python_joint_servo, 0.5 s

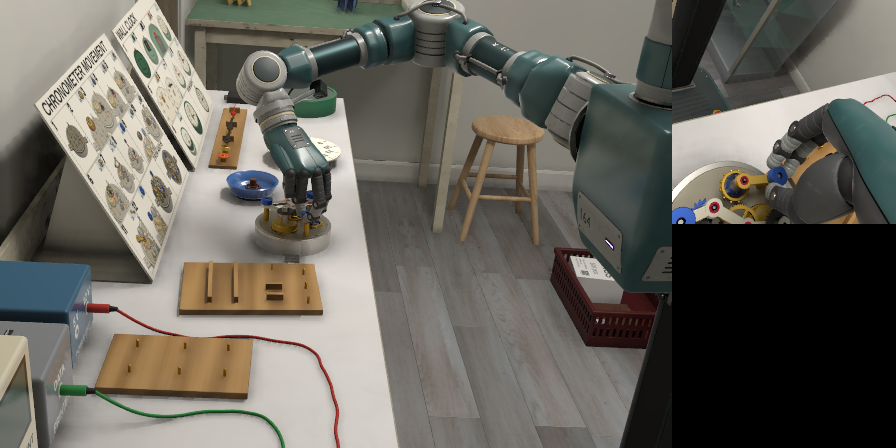R joints 109 64 -119 89 138 -87 -104, 444 -278 72, -5 5 -100, -51 85 7, 10, tips 14 32 124, 24 57 125, 6 57 125, -10 40 58, -21 41 53. Torso joints 643. Camera 600 920 623, -15 -89 -43, -99 13 8
arm.servo_j([1.895, 1.118, -2.082, 1.549, 2.416, -1.526, -1.823])
arm.gripper.move(0.010)
arm.move_thumb(0.014, 0.032, 0.124)
arm.move_index(0.024, 0.057, 0.125)
arm.move_middle(0.006, 0.057, 0.125)
arm.move_ring(-0.010, 0.040, 0.058)
arm.move_little(-0.021, 0.041, 0.053)
torso.move(0.643)

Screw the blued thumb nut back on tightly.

arm.servo_j([1.991, 1.505, -2.078, 1.963, 2.028, -0.920, -0.764])
arm.gripper.move(0.000)
arm.move_thumb(0.017, 0.043, 0.121)
arm.move_index(0.022, 0.051, 0.123)
arm.move_middle(0.006, 0.051, 0.123)
arm.move_ring(-0.010, 0.043, 0.056)
arm.move_little(-0.021, 0.042, 0.051)
